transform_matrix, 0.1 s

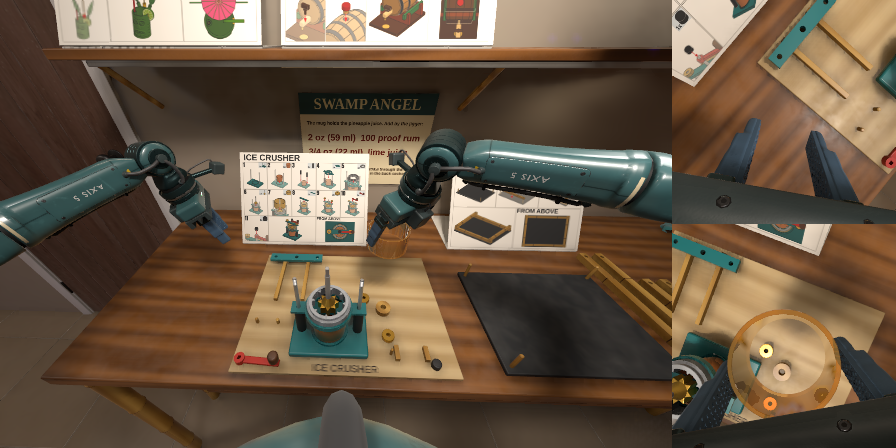R 524 -106 220, 28 20 -94, 57 -82 0, 89. L 562 287 184, 15 -30 -94, -89 -45 0, 44. Base. Camera 116 2 551, 80 2 -61, 2 -100 0
right matrix: 0.774 0.565 0.284 0.524 0.529 -0.825 0.198 -0.106 0.346 -0.003 -0.938 0.220; gripper: 0.089
left matrix: 0.426 -0.892 0.152 0.562 -0.838 -0.453 -0.304 0.287 0.340 0.002 -0.940 0.184; gripper: 0.044
base: 0.000 0.000 0.000

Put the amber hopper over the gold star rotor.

right matrix: 0.745 0.609 0.273 0.492 0.570 -0.793 0.213 -0.072 0.347 -0.003 -0.938 0.247; gripper: 0.079
